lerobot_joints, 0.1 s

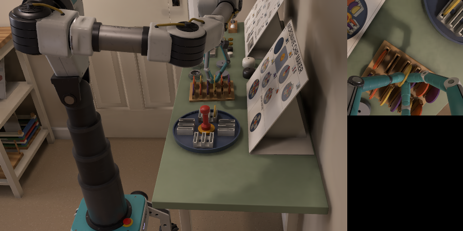R joints 80 3 -89 77 -100 88 70, 466 166 939, 1 0 -100, -100 -8 -1, 2, tips 0 -7 200, 5 5 199, -6 5 199. Torso joints 430. Base. Camera 498 -1119 1680, -13 81 -57, 99 9 -9
{"j1.pos": 80.2, "j2.pos": 2.5, "j3.pos": -89.5, "j4.pos": 77.4, "j5.pos": -100.5, "j6.pos": 87.6, "j7.pos": 70.2, "grip.pos": 1, "thumb_x.pos": 0.0, "thumb_y.pos": -7.2, "thumb_z.pos": 200.0, "index_x.pos": 4.9, "index_y.pos": 5.1, "index_z.pos": 199.2, "middle_x.pos": -6.2, "middle_y.pos": 5.1, "middle_z.pos": 198.8, "t1.pos": 430.0, "forward.pos": 0.0, "left.pos": 0.0, "turn_left.pos": 0.0}

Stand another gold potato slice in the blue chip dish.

{"j1.pos": 81.6, "j2.pos": 8.2, "j3.pos": -89.4, "j4.pos": 82.2, "j5.pos": -98.8, "j6.pos": 88.2, "j7.pos": 57.2, "grip.pos": 0, "thumb_x.pos": 0.0, "thumb_y.pos": 1.4, "thumb_z.pos": 197.5, "index_x.pos": -0.7, "index_y.pos": -1.7, "index_z.pos": 195.9, "middle_x.pos": -1.6, "middle_y.pos": -0.5, "middle_z.pos": 196.3, "t1.pos": 430.0, "forward.pos": -0.1, "left.pos": -0.1, "turn_left.pos": 0.0}
